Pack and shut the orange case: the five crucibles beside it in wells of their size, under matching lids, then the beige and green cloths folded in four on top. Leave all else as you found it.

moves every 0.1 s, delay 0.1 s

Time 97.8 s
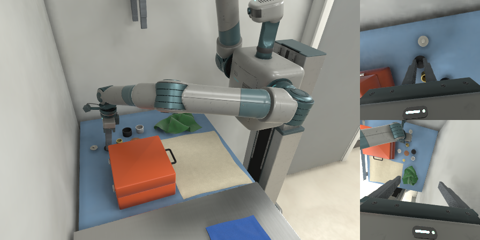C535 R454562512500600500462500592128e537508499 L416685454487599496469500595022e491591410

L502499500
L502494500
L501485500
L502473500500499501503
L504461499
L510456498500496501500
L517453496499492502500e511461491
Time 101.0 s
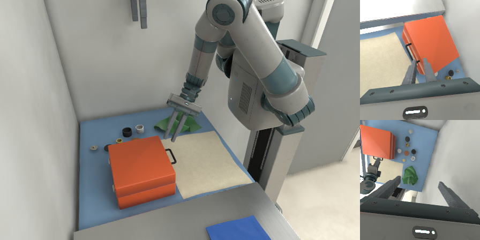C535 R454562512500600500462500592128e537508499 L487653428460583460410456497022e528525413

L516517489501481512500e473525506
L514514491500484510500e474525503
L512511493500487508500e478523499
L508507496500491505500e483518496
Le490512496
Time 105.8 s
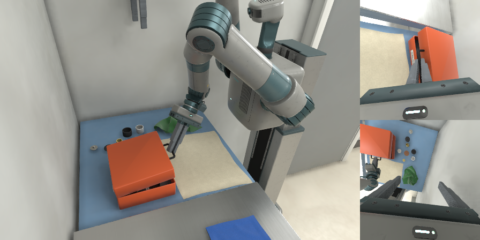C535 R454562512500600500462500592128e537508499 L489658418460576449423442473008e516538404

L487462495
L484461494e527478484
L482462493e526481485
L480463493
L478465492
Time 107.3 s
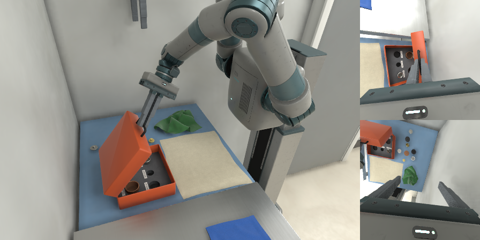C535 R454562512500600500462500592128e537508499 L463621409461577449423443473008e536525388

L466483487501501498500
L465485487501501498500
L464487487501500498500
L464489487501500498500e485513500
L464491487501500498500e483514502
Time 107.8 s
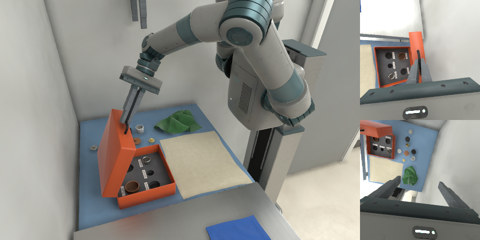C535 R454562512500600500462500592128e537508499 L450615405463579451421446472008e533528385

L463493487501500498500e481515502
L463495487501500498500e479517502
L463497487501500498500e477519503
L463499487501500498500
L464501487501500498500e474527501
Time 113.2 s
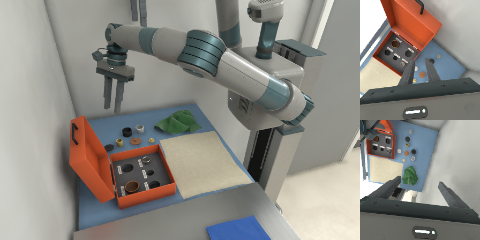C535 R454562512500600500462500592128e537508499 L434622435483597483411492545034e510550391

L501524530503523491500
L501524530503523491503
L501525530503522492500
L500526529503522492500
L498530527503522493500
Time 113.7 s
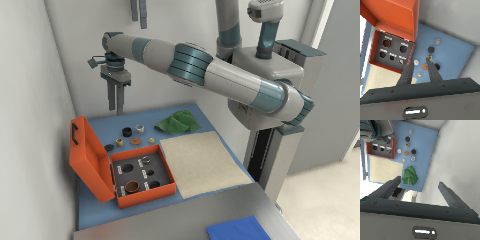C535 R454562512500600500462500592128e537508499 L434631447491599490428500569040e503559395

L495535526503523494500
L492542524503523495500e482535518
L489547522504523495500e482539518
L489549519504522496500
L489550517504520497500
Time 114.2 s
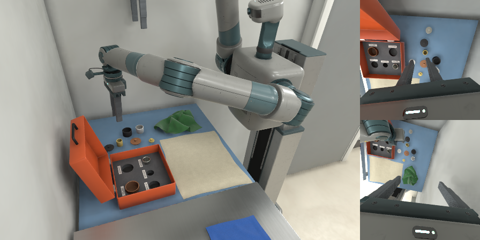C535 R454562512500600500462500592128e538508499 L431646456497600496452502588040e497571402

L492549513503516498500
L495547510502511499500
L498544506
L500540503
L500532501
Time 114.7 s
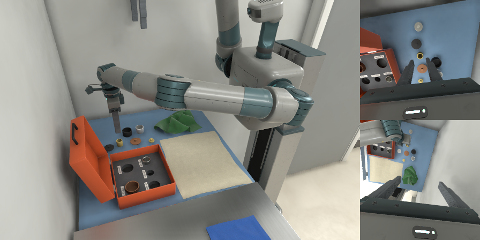C535 R454562512500600500462500592128e538508499 L428665461500600500469500595040e492585406

L501524500
hold
hold
L501501499
hold
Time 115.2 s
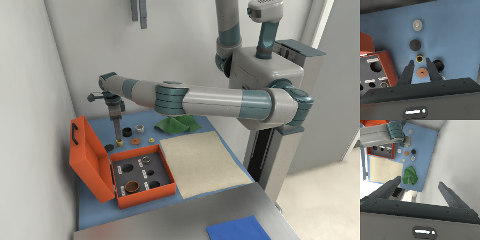C535 R454562512500600500462500592128e538508499 L428673461500600500469500595040e491591406

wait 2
L501502500
L501504500
L501509500
L501513500
L501516500
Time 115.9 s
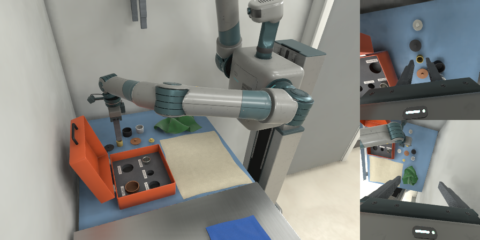C535 R454562512500600500462500592128e538508499 L427675461500600500469500595040e491592406

L501516499
L501515499
L501512499
L501510499
L501507500
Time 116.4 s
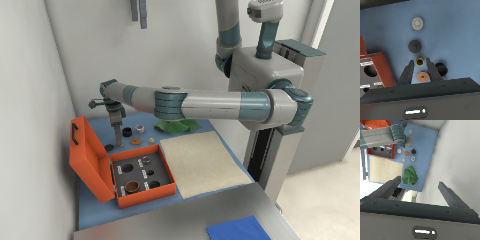C535 R454562512500600500462500592128e538508499 L427681461500600500469500595040e491595406

hold
hold
hold
hold
L502499500500500500496
hold
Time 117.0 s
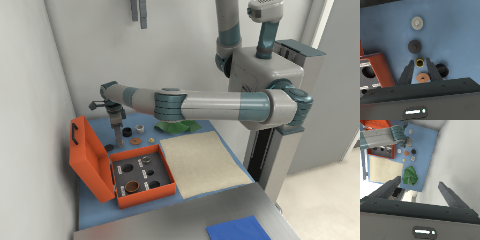C535 R454562512500600500462500592128e538508499 L427683461500600500469500595040e490597406

L501499500500500500496
hold
L501499500500500500496
hold
L502499499500500500496
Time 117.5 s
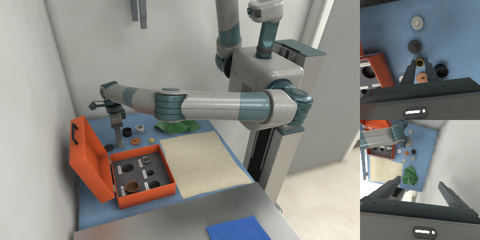C535 R454562512500600500462500592128e538508499 L427683461500600500469500595029e490597406

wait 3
L501499500500500500496
hold
hold
L501494500
L502488500
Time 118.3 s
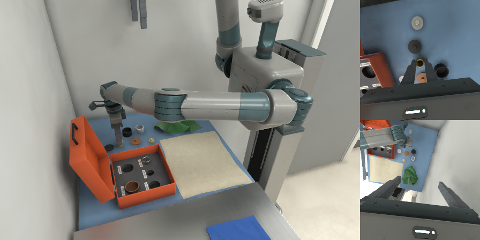C535 R454562512500600500462500592128e538508499 L427683461500600500469500595027e490597406

L503477499e502486499
L505468497e503479497
L509460493
L515456487
L523456477
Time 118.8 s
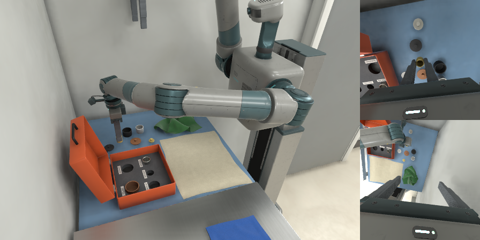C535 R454562512500600500462500592128e538508499 L428675460500600500469500595027e491591405

L530458469
L537465460
L541474455
L545484450
L547491448e531486440
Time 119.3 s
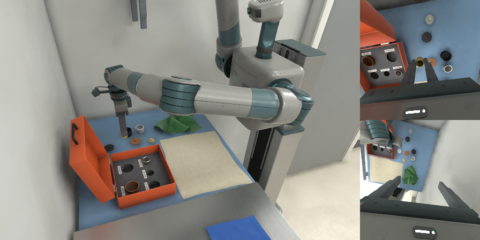C535 R454562512500600500462500592128e537508499 L439660448499600500469500595027e498579388

L548496447e534489441
L548498446e536492443
L547501447e537496445
L544504449e537500448
L539510454e533504455
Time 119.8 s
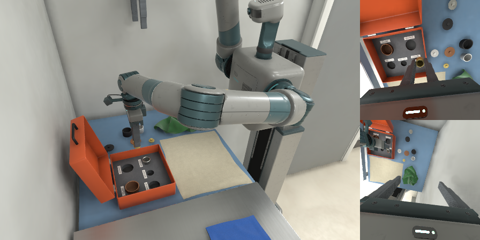C535 R454562512500600500462500592128e537508499 L456658428499600500469500595027e511574365

L533517461
L524523471
L516528480
L509530489
L504529495
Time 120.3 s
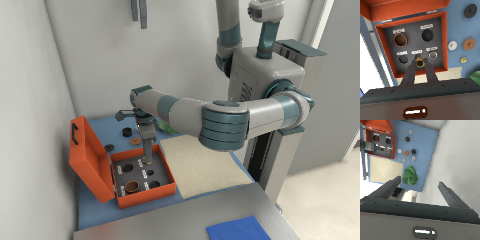C535 R454562512500600500462500592128e537508499 L467665413500600500469500595027e521577351

L502524499
L501519500
L501513501
L501509501
hold
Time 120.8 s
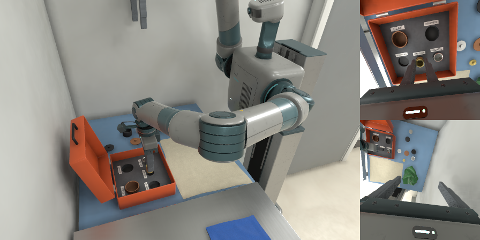C535 R454562512500600500462500592128e537508499 L468674412500600500469500595027e520583349

hold
hold
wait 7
L500500502
L500501502
L500503501
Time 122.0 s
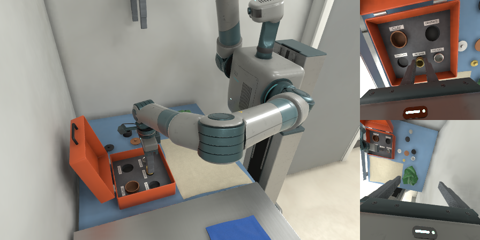C535 R454562512500600500462500592128e537508499 L468676412500600500469500595027e520583349

L501504501
L501505501
L501506501e498501502
L501507501e498501502
L501507500e498504501
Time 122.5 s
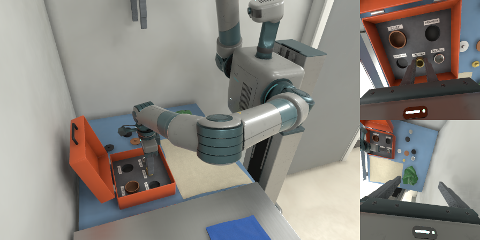C535 R454562512500600500462500592128e537508499 L468678412500600500469500595027e519584350

L501506501e498504501
L501506501e498506500
hold
L501503501
hold
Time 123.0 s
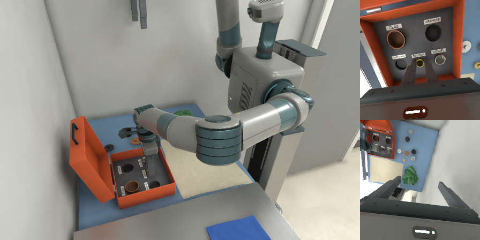C535 R454562512500600500462500592128e537508499 L468680412500600500469500595027e519585350

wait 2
L500499500500500500509
hold
L500499500500500500510
L501499501500500500504
hold
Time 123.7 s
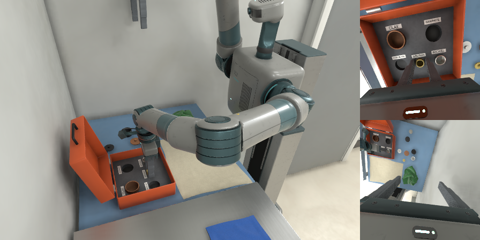C535 R454562512500600500462500592128e537508499 L468681412500600500469500595035e519586350

hold
L501499501500500501504
hold
hold
L501498500
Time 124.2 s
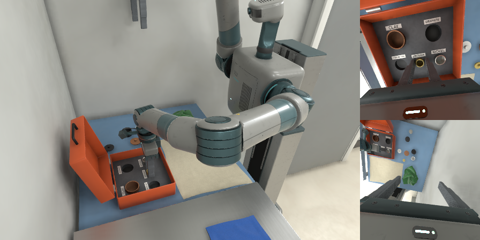C535 R454562512500600500462500592128e537508499 L468681412500600500469500595035e519586350

L501496500
L501489501
L501480501
L500468503
L500459505
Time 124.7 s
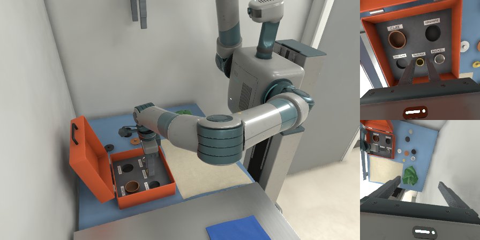C535 R454562512500600500462500592128e537508499 L468677412500600500469500595035e520585349

L497456513e499474511
L495458524500500499503e492475519
L491466539
L488475551
L485485560
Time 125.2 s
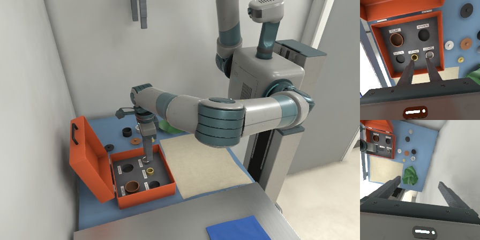C535 R454562512500600500462500592128e537508499 L466662420500600500469500595038e519576354

L483492565500500500505
L482498567e465499555
L482501568500500501503
L482502568
L482502568500501501504
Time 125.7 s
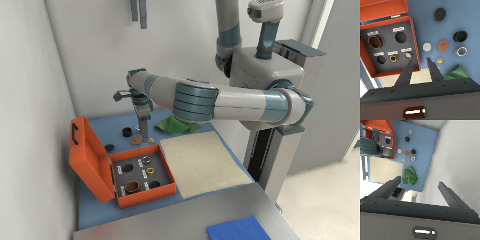C535 R454562512500600500462500592128e537508499 L459660444500600500469500595046e506574373

L482502568
L482503567e476509563
L482504566e479510564
L483507563501500501503
L485511557
